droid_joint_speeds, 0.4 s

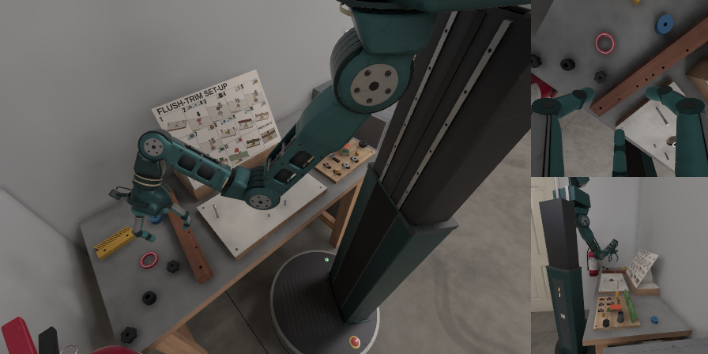R joints 15 25 101 35 -102 135, 523 -59 149, 0 0 -100, -71 -71 0, 86, tips 0 -50 152, 45 26 153, -45 26 153. Torso joints 749. Base. Camera 283 349 709, -7 -69 -72, -99 15 -5

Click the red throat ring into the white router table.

[-0.15, 0.05, -0.54, -0.38, 0.75, 0.33, 0.59, 0.000, 0.031, 0.000, -0.014, -0.008, 0.000, 0.014, -0.008, 0.000, 0.000, 0.000, 0.000, 0.000]
